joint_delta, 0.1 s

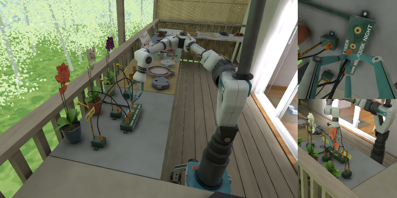R joints 119 49 -117 101 -76 57 63, 593 -112 127, 21 29 -93, -95 29 -12, 2, tips 0 -6 199, 5 3 197, -7 7 200. Torso joints 252. Base. Camera 318 805 757, 15 -83 -54, -98 -20 4

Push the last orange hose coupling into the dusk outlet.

R499500499502495497503498t500507498i499499500m508493496 B500500500
